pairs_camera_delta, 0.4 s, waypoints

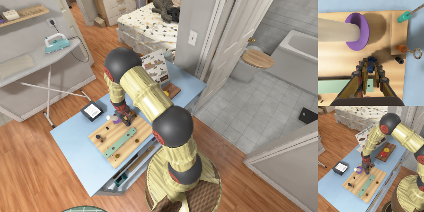R -239 119 1022, 1 56 83, 67 -62 41, 15. Base. Camera 966, 0 -56 -83

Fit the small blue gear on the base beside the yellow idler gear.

position x=+8 y=-35 z=-37 grip=-7 | base forward=+0 left=+0 turn_left=+0.0
